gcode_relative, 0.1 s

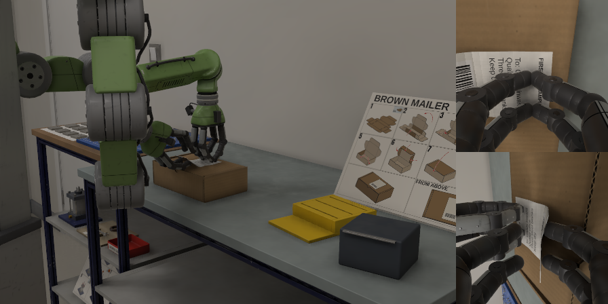R 529 -65 102, 80 -30 -52, -50 16 -85, 20, tips 18 -17 146, 18 19 147, -18 18 147, -18 -17 146. L 604 -96 85, 1 0 -100, 93 -36 1, 0, tips 19 4 146, 18 -6 146, -18 -5 146, -18 6 146. Base. Camera -728 -855 462, 86 45 -23, 46 -89 -1

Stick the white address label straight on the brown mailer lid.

T1 G91 G1 X-1.5 Y-0.3 Z0.0 A0.1 B0.2 C2.5 S23.0
T2 M100 (thumb) 0.0 -7.8 -5.3
T2 M100 (index) 0.0 10.7 -8.8
T2 M100 (middle) 0.0 10.2 -8.8
T2 M100 (ring) 0.0 -10.5 -8.5
